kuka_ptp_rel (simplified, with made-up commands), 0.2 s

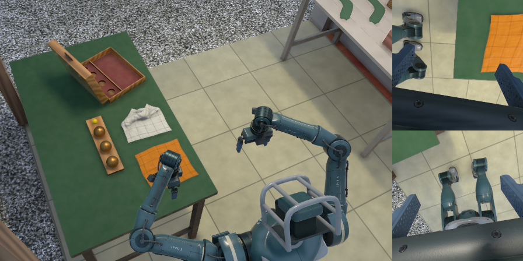R joints 141 9 -110 72 -40 99 -122, 416 -19 451, 0 0 -100, 0 -100 0, 110. L joints 113 67 -85 105 106 -112 -49, 399 336 330, 1 0 -100, 100 -1 1, 110. Torso joints 387. Base. Camera -250 553 1748, 51 -24 -83, -31 -95 8

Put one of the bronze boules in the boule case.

SET_base({forward 41.2, left -33.0, turn_left 0.02})
